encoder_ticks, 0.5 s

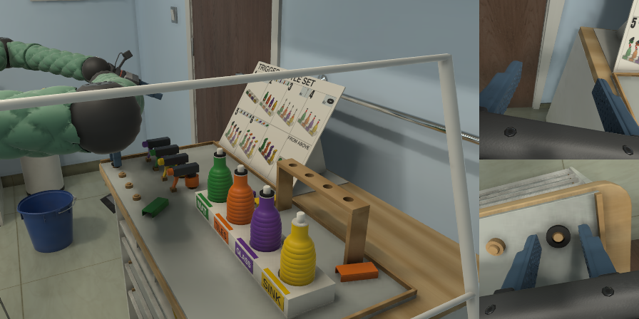R joints 95 9 -96 113 -88 83 -97, 537 209 32, 0 0 -100, -35 94 0, 42. L joints 90 95 -93 137 27 -52 -107, 650 503 151, 91 11 -41, 12 -99 0, 78. Torso joints 572. Base. Camera 751 -970 498, 11 92 -38, 99 -12 0
3126,2146,955,3328,1043,2992,946,42,3073,3129,991,3611,2350,1451,830,78,572,0,0,2048

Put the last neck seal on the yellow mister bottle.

3122,2145,951,3326,1040,2991,945,2,3073,3129,991,3612,2350,1451,830,78,572,0,0,2048
